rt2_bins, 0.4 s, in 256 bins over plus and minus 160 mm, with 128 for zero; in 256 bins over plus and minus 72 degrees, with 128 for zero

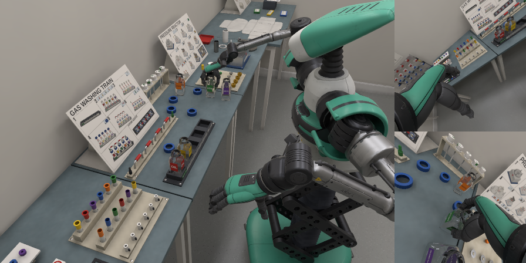R 411 -568 72, 0 0 -100, 95 -31 0, 46, tips 15 16 125, 24 77 126, 6 77 125, -10 40 65, -21 39 59. L 378 433 298, -1 0 -100, -94 34 1, 96, tips 15 12 123, 21 -106 124, 4 -106 125, -13 -107 122, -28 -104 102. Base. Camera 469 911 908, 1 -79 -62, -100 0 -2

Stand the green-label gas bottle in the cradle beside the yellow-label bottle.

0 128 128 128 128 128 128 177 129 140 124 128 121 126 127 121 126 128 128 126 129 128 125 128 128 128 128 128 128 0 128 128 128 128 128 128 128 128 128 128 128 128 128 128 128 128 128 128
